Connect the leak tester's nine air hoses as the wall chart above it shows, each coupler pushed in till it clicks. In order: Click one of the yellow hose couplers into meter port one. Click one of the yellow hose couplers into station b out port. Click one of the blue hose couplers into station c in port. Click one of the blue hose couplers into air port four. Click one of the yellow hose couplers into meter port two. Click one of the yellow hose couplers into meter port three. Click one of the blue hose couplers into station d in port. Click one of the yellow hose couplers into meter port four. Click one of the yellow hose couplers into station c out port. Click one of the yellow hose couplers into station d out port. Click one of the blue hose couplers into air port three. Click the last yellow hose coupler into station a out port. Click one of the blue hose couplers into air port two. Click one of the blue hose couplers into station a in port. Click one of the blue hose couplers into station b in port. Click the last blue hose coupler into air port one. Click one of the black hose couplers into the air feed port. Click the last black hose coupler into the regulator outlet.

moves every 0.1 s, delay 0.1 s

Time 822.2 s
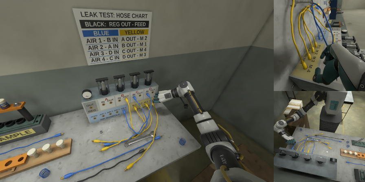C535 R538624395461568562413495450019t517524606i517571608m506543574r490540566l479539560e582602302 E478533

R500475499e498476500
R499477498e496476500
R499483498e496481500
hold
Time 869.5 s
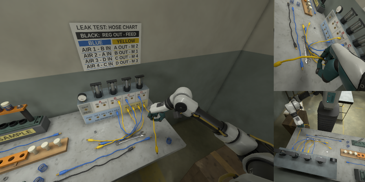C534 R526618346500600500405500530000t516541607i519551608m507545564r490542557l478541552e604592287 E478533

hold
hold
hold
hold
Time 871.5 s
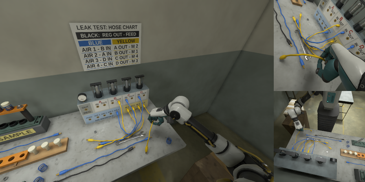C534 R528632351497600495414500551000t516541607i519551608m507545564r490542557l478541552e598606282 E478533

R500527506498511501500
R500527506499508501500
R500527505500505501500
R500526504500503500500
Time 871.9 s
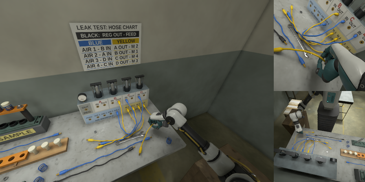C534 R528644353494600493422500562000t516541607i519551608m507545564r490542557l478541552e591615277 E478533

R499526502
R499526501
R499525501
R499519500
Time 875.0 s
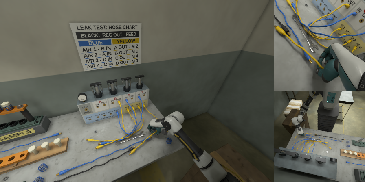C534 R528657352495600493417500556000t516541607i519551608m507545564r490542557l478541552e585622272 E478533

R496501481500488500500
R496504483500489500500
R496505487500492500500
R497503491500495500500
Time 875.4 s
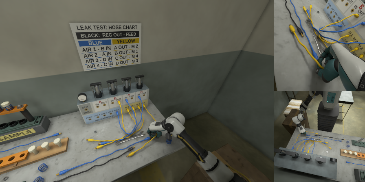C534 R527658344496600492409500542000t516541607i519551608m507545564r490542557l478541552e589620270 E478533

hold
hold
hold
hold
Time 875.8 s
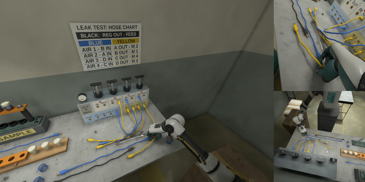C534 R527659342497600492407500538000t516541607i519551608m507545564r490542557l478541552e589620269 E478533

hold
hold
hold
Rt502504497i501496497m500500501r500500501
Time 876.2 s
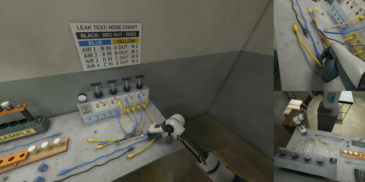C534 R527659342497600492408500538000t516541607i519551608m507545564r490542557l478541552e589620269 E478533

Rt501496499i500505499m499501503r500499504l500500502
Rt500487500i498515500m499499507l501498505
Rt500484500i498517500m500500506r500498506l500499504
Rr500499505
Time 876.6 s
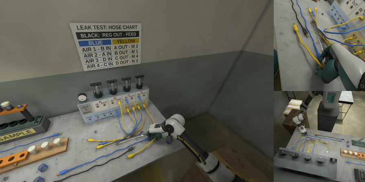C534 R527659342497600492408500538000t517537606i519557607m506545568r490541560l478540555e589620269 E478533

Rm500499504r500499503l500500502
Rr500500502
hold
Rl500500501
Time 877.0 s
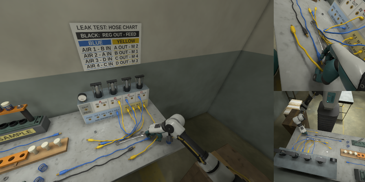C534 R527659342497600492408500538017t517525606i517569608m506543574r490540565l478540558e589620269 E478533

hold
Rl501500501
hold
Rl501499501
hold
R499495499
R499489499
R499480500
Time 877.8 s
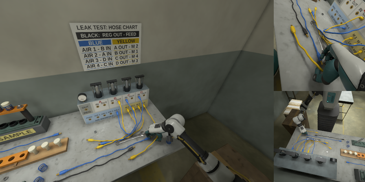C534 R527658342497600492408500538017t517525606i517569608m506543574r490540566l479539560e589620269 E478533

R499472500
R499463500
R499460499
R499466499
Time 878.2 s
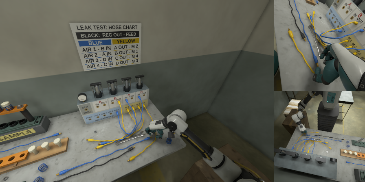C534 R527648342497600492408500538017t517524606i517569608m506543574r490540566l479539560e595613273 E478533

R499475500
R499486500
hold
hold
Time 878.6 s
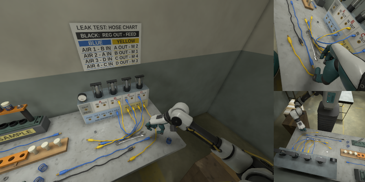C534 R527638342497600493408500538017t517524606i517569608m506543574r490540566l479539560e602603278 E478533

hold
hold
R498499500
hold
hold
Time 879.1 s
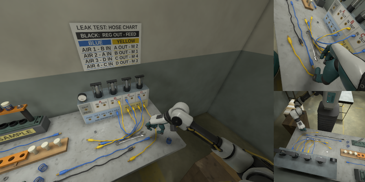C534 R527638342497600492408500538017t517524606i517569608m506543574r490540566l479539560e602603278 E478533

hold
B501503497
B502513490
B504527480
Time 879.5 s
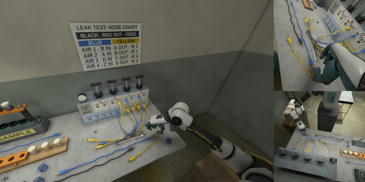C534 R527638342496600492408500538017t517524606i517569608m506543574r490540566l479539560e601603278 E478533

R494498498 B507541470
B509551462
B511557457
B511559456
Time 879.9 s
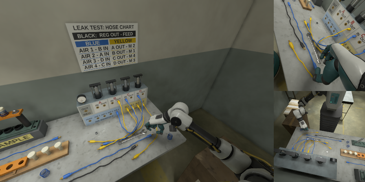C534 R525637341496600492408500538017t517524606i517569608m506543574r490540566l479539560e599605278 E478533

B511557457
B510551461
B508544467
B505531477
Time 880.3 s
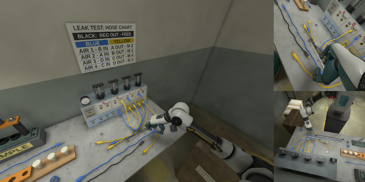C534 R527638342497600492408500538017t517524606i517569608m506543574r490540566l479539560e603603279 E478533

B503517487
hold
hold
hold
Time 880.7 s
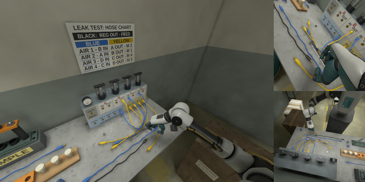C534 R528638342497600492408500538017t517524606i517569608m506543574r490540566l479539560e604603279 E478533

hold
hold
hold
hold
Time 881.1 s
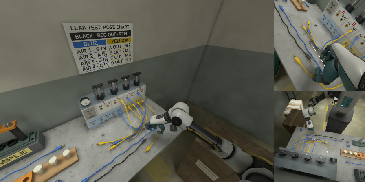C534 R526638342496600492408500538017t517524606i517569608m506543574r490540566l479539560e601603278 E478533

hold
hold
hold
hold
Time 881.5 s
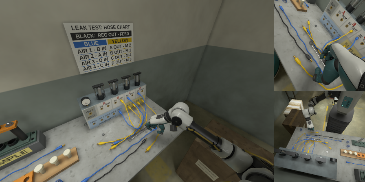C534 R527638342497600492408500538017t517524606i517569608m506543574r490540566l479539560e602603278 E478533

R498501499498502501500t500499500i500501500
R499504498495505502500
R499509497490509505500
R500512496486512508500
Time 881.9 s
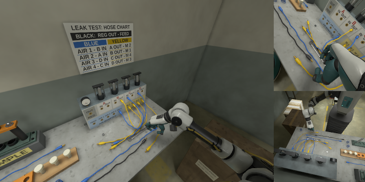C534 R527639341495599489409500541018t517524606i517570608m506543574r490540566l479539560e602603278 E478533

R501515495484515510500
R501516495483516511500
R500516494484515511500
R499515495486514511500
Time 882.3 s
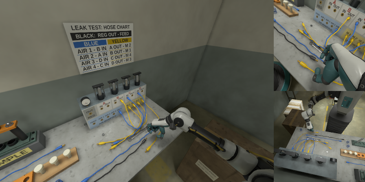C534 R527644339479593471418499558018t517524606i517570608m506543574r490540566l479539560e605601276 E478533

R499511496490511508500
R499507497494507505500
R499503498497503503500
R499501499499501501500
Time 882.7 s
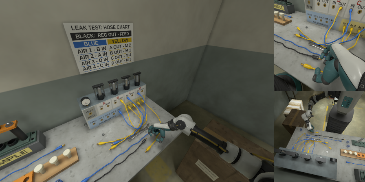C534 R526649337463585462428500570018t517524606i517570608m506543574r490540566l479539560e606600273 E478533

hold
hold
R495505496500500500500
R491512492499500501500
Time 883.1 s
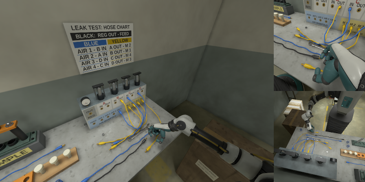C534 R526650337462584461429500571018t517524606i517570608m506543574r490540566l479539560e606600273 E478533

R487519488499501501500
R486522487499501501500
R485524486499501501500
R488523489499500501500
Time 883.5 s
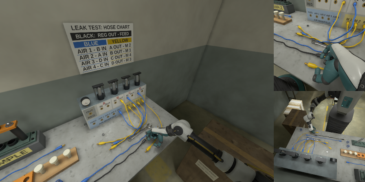C534 R522657333460583460430500571018t517524606i517570608m506543574r490540566l479539560e601610267 E478533

R492519493
R496512497
R498506499
hold
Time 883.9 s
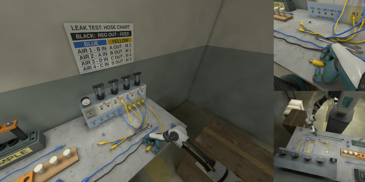C534 R519665330459582460430500571018t517524606i517570608m506543574r490540566l479539560e594618262 E478533

Ri499501500
Rl500501500
hold
Rt500505500i500495500
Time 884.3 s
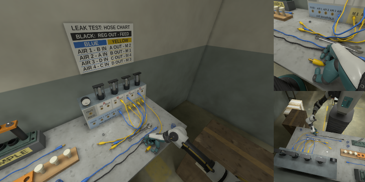C534 R519665330459582460430500571018t517524606i517570607m506543574r490540566l479539559e593619262 E478533

Rl500500501
hold
Ri500495500
Rt500501500
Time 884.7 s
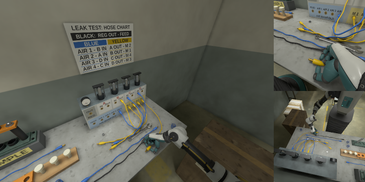C534 R519665330460583461430500571012t517528606i517566608m506543574r490540566l479539559e593619262 E478533

Rt501502500i501495500
Rt501503500i501495500
Rt500504500i500495500
Ri501495500
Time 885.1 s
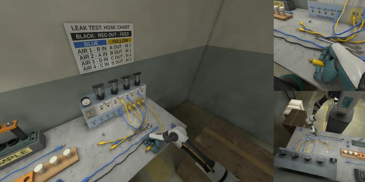C534 R519665330460583461430500571007t518530606i518560608m506543574r490540566l479539559e593619262 E478533

Rt500504498i501495498
Rt501515492i503485491m500500497r500500498l500500498
Rt503525485i505477483r500500497
Rt503526483i505476481m500500497l501500497
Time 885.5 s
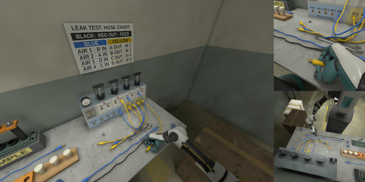C534 R519665330460582461430500571003t517533606i519558608m506543573r490540565l479539559e593619262 E478533

Rt504526483m500500497r500500497
Rm500500497r500500497l501501498
Ri506476482m500500497l500500498
Rt503526483m500500497r500500497l500500498
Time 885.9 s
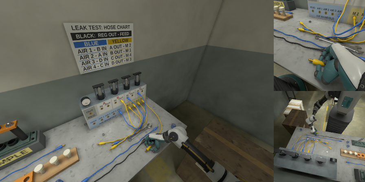C534 R519665330460582460429500571002t518534606i519558608m506543569r490540562l479540556e593619262 E478533

hold
R499497499i506475481m500500497r500501497l500501498
R499492499499501500500
R499483501499502499500t504524484i506476483m500501498r500501498l500501498
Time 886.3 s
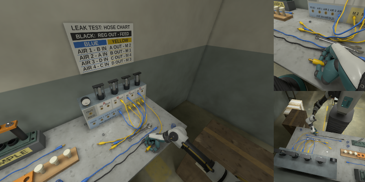C534 R519665330459582460430500571002t518534606i518558608m506543566r490540559l479540553e593619262 E478533

R498473504500505497500t503521487i505479486m500501498r500501498l500501498
R497462511500511493500t502517491i504483490m500501497r500501497
R496454516500517490500t501513493i503486492l500501498
R495449520500521490500t501514492i503485491m500501499r499501499l500501499
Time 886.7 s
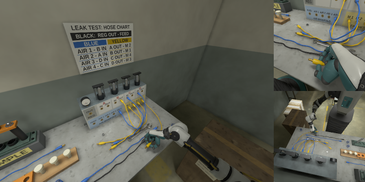C534 R518655332460584463435503576002t518534606i518558608m506544563r490542556l478542551e598614264 E478533

R494447522499524492500t502517491i504482489r499502500
R495447523496525495500t503520488i505480486m500500501l500500501
R495448524495525498500t503522486i505478484
R494457527497525500500t504524484i506476482
